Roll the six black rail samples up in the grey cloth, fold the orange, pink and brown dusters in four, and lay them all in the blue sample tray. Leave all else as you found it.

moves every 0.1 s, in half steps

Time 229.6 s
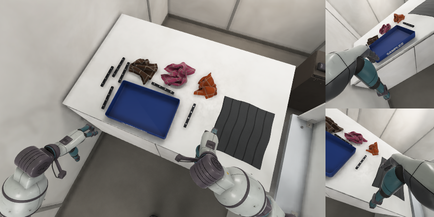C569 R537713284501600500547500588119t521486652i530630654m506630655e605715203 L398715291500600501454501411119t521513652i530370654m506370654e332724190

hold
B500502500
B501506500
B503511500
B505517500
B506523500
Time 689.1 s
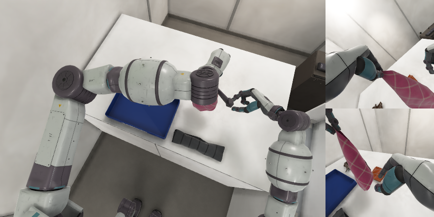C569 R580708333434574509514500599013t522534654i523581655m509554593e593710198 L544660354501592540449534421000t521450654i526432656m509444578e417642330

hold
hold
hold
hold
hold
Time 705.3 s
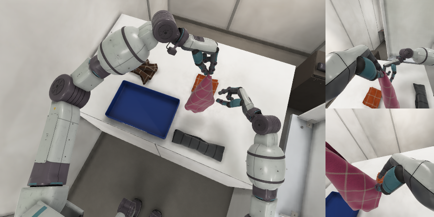C569 R566715346424557532538500592010t522537653i523579655m509554593e586724197 L540660353527591468404521480000t521450654i526433656m509444578e401661333

hold
hold
hold
hold
hold
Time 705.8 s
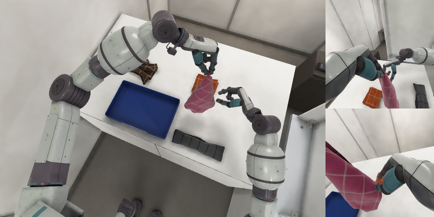C569 R566715346424557532538500592010t522537653i523579655m509554593e586724197 L540660353527591468404521480000t521450654i526433656m509444578e401661333

hold
hold
hold
hold
hold
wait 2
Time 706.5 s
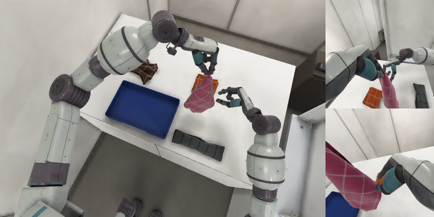C569 R566715346424557532538500592010t522537653i523579655m509554593e586724197 L540660353527591468404521480000t521450654i526433656m509444578e401661333

hold
hold
hold
hold
hold
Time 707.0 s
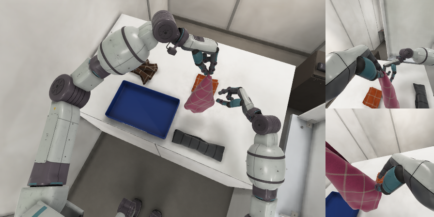C569 R566715346424557532538500592010t522537653i523579655m509554593e586724197 L540660353527591468404521479000t521450654i526433656m509444578e401661333

hold
hold
hold
hold
hold
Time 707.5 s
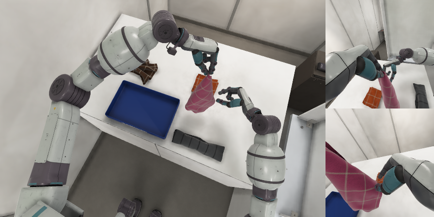C569 R566715346424557532538500592010t522537653i523579655m509554593e586724197 L540660353527591468404521479000t521450654i526433656m509444578e401661333

hold
hold
hold
R500498502500496500500 L500500500500504500500
R499496504500492498500 L498500498500508500500
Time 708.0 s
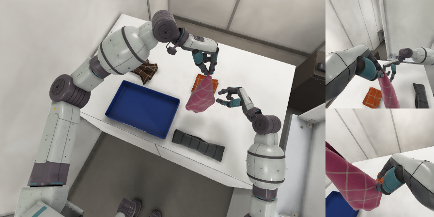C569 R566715346424557530537500593010t522537653i523579655m509554593e586724198 L540660353526591467404521481000t521450654i526433656m509444578e401661333

R501496506500488498500 L498500498500514500500
R501496508499484496500 L498500498500518500500
R500494510499480496500 L498500498500520500500
R500492510499480496500 L499500496500522500500
R498494510498480498500 L499500496500522500500
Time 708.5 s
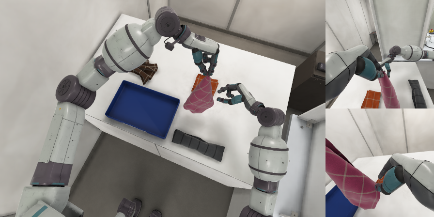C569 R565713348422560518522499597010t522537653i523579655m509554593e585721205 L539660352521591464402521497000t521450654i526433656m509444578e407663333

R498492510501480496500 L499498496500522500500
R501494508501480496500 L497500495500520502500e527492497
R501494508501480496500 L499500496500520502500
R500492510499480496500 L499498496500520500500
R500492510499482496500 L499500494500522500500
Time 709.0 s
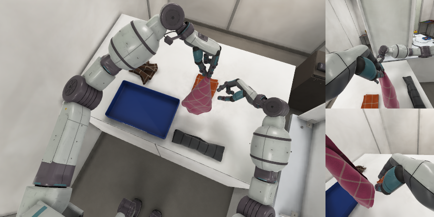C569 R565712350422562504505499600010t522537653i523579655m509554593e583716215 L538660350514591461403521515000t521449654i526433656m509444578e414662332

R498492510499482496500 L497500495500522500500
R499496508499480496500 L499500496500520502500
R498492510501480496500 L499500496500520502500
R498494510501480496500 L499500496500520500500
R498494510499480496500 L499500496500522500500
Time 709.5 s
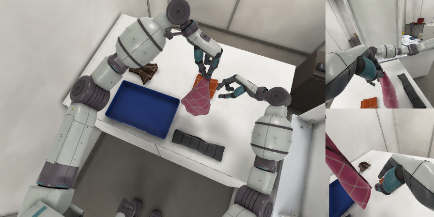C569 R565710351424564491488499599010t522537653i523579655m509554593e580709226 L537660349507591459408521532000t520449654i526433656m509444578e422661330

R498494510499480496500 L499500494500522502500
R498492510499480496500 L499498494500522502500
R499492508501482496500 L499498496500520500500
R499494508501484496500 L499498496500516500500e526482493
R499498506501488496500 L498500498500512502500
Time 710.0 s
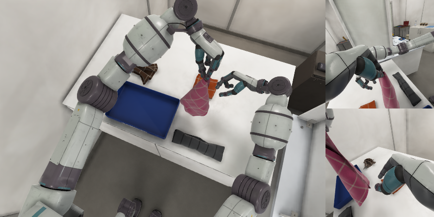C569 R565709353428566479472499596010t522537653i523579655m509554593e576701237 L537660348499591458414521547000t520449654i526433656m509444578e430658328

R499496504
hold
hold
hold
hold
hold
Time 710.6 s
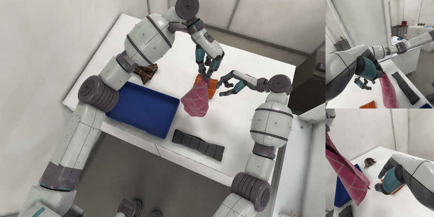C569 R565709353429567478471500596010t522537653i523579655m509554593e575699238 L536660348498591458415520548000t520449654i526433656m509444578e432657327

hold
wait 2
R498502498500504500500
R497506493500510502500
R496510487500518502500e525534454 L500500498
R495512485499522504500
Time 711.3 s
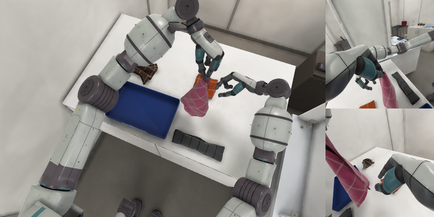C569 R564710352427567484479500598010t522537653i523579655m509554593e577703234 L536660348498591458415520548000t520449654i526433656m509444578e432657327

R495510483499524504500
R493512482499524504500
R491512482501526504500
R491512482501526506500
R493514482501524506500
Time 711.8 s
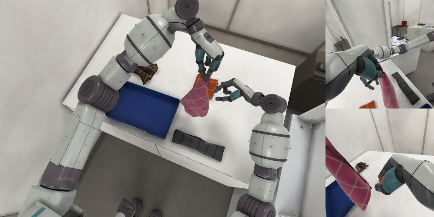C569 R562713348423564501501500600010t522537653i523579655m509554593e582713218 L536660348498591458415520548000t520449654i526433656m509444578e432657327

R493512482499524504500
R493512482499524504500
R491510484501524504500
R492510486501520504500
R494508489500514502500
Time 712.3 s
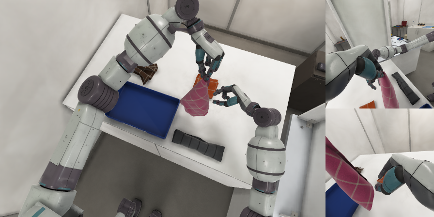C569 R560715345423562516520500598010t522537653i523579655m509554593e585720205 L536660347498591458415520548000t520449654i526433656m509444578e432657327

R497504495500508502500
R498502500
hold
hold
hold
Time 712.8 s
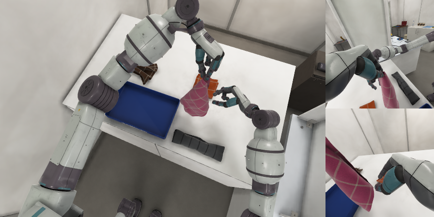C569 R560716345423561518522500597010t522537653i523579655m509554593e585721202 L536660348498591458415520548000t520449654i526433656m509444578e432657327

hold
hold
hold
hold
hold
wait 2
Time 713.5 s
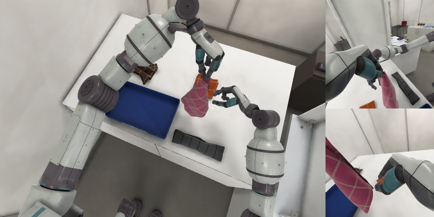C569 R560716345423561518522500597010t522537653i523579655m509554593e585721202 L536660348498591458415520548000t520449654i526433656m509444578e432657327

R500504500501500504500
R498510500502502511500
R496520499505502517500
R496522499506504523500
R496526499505504525500
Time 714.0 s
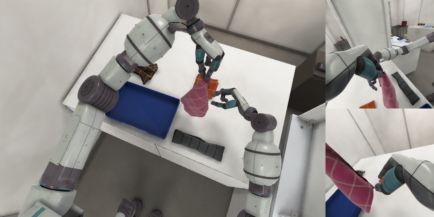C569 R559719345416550521524500597010t522537653i523579655m509554593e582727201 L536660348498591458415520548000t520449654i526433656m509444578e432657327

R496526499505504525500
R492528499507504526500e476538487
R490526500507504526500e474538489
R486522501504502521500e475534493
R483516503503502515500
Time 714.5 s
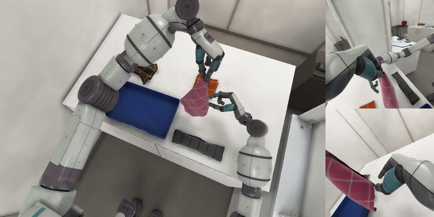C569 R556724345409532525527500596010t522537653i523579655m509554593e576736198 L536660348498591458415520548000t520449654i526433656m509444578e432657327

R481510505
R479506506
R479502506
R479504506
R479504506
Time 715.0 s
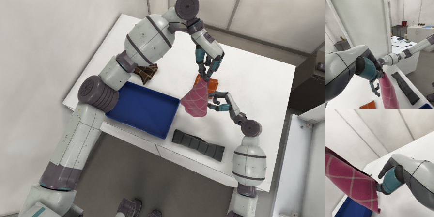C569 R551726347408530526527500596010t522537653i523579655m509554593e573739199 L536660348498591458415520548000t520449654i526433656m509444578e432657327

R479504504
R479502504
R481504505
R483504505
R487502504
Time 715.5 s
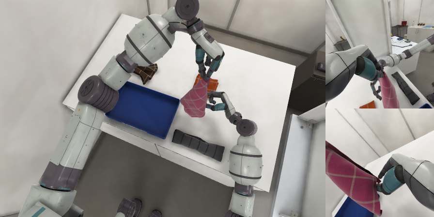C569 R546726348408530526527500596010t522537653i523579655m509554593e572740199 L536660348498591458415520548000t520449654i526433656m509444578e432657327

hold
hold
hold
hold
hold
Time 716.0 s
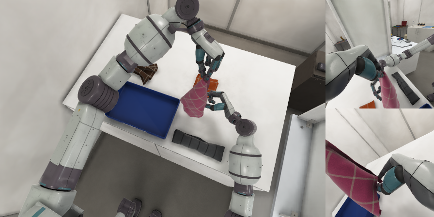C569 R546726348408530526527500596010t522537653i523579655m509554593e572740199 L536660348498591458415520548000t520449654i526433656m509444578e432657327

hold
hold
hold
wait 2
R500500502t500503500i501497500
R499500504t500505500i501495500
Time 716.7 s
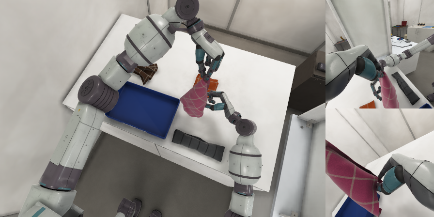C569 R546726348408530526527500596008t522538653i524578655m509554593e572740200 L536660348498591458415520548000t520449654i526433656m509444578e432657327

R499500506t500505500i501495500
R499500506t500505500i500495500
R501498506t499504500i500495500
R501498506t499504500i500495500
R501498506t500505500i501495500
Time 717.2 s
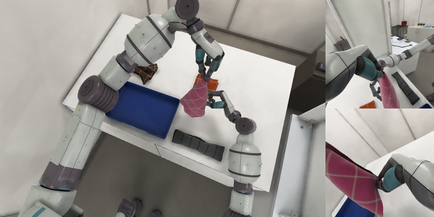C569 R545726350408530526527500596000t521545653i524570655m509554593e571740201 L536660348498591458415520548000t520449654i526433656m509444578e432657327

Rt500505500i500494500
Rt501505500i501494500
R500500502t500505500i501494499
Rt500506499i501494498
Rt500508499
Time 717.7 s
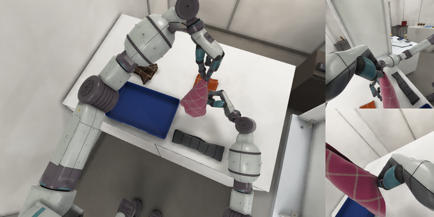C569 R545726351408530526527500596000t521548654i525567656m509554593e571740202 L536660348498591458415520548000t520449654i526433656m509444578e432657327

Rt501507498i501493498
Rt501513496i502487496m500500497
Rt502518493i503480493m500499496
Rt502519493i503480493
Rt502520493m500500496
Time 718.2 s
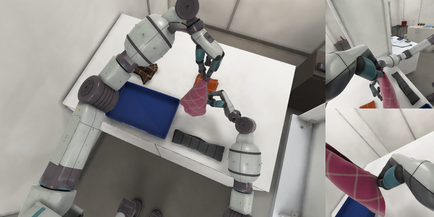C569 R545726351408530526527500596000t521549654i525565655m509554589e571740202 L536660348498591458415520548000t520449654i526433656m509444578e432657327

Rm500500496
Rm500500496
Ri504481493m500500496
Rm500500496
Rm500500496
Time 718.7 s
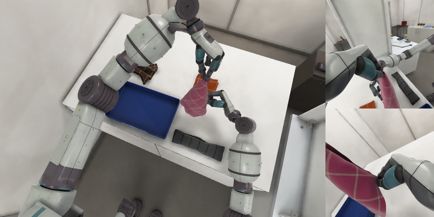C569 R545726351408530526527500596000t521550654i530564655m509554582e571740202 L536660348498591458415520548000t520449654i526433656m509444578e432657327

Rm500500497
Rt503520493i498483493m500501497
R502498500
R508496501498498498500i499484493m500502498
R514490503499498494500
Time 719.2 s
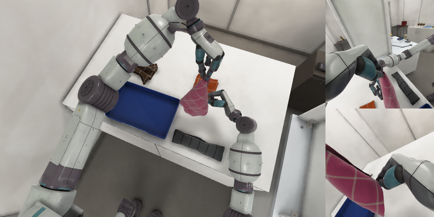C569 R546725351408531525527500596000t516553653i529561654m509556578e571739202 L536660348498591458415520548000t520449654i526433656m509444578e432657327

R519486506498498489500
R521486506496498489500
R523482506496498489500
R523484506496498487500
R523482508499496486500
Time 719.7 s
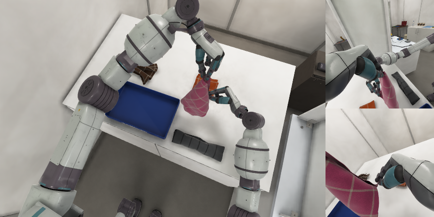C569 R552722352411539523525500597000t515556651i531559654m509556578e576733205 L536660348498591458415520548000t520449654i526433656m509444578e432657327

R521484508496496487500
R521482508496498487500
R521484506496498487500
R518486503498498489500
R512494502
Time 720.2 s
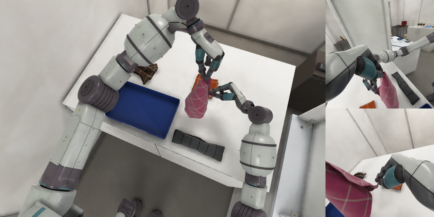C569 R557719353415550519522500597000t515557651i531559654m509556578e579726209 L536660348498591458415520548000t520449654i526433656m509444578e432657327

hold
hold
hold
hold
hold
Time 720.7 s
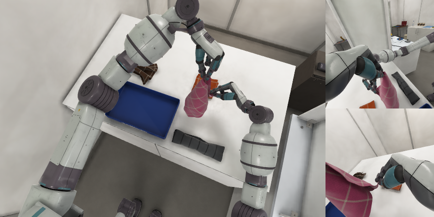C569 R558718354415550519522500597000t515557651i531559654m509556578e579726210 L536660348498591458415520548000t520449654i526433656m509444578e432657327

hold
hold
R506494499501498496500 L500504498
R513488498499498492500t508511497i497488495 L501508496500498500500t503481494i502519493
R521480496500498488500t508510497i497490495 L501514494502496500500t503483494i502518493
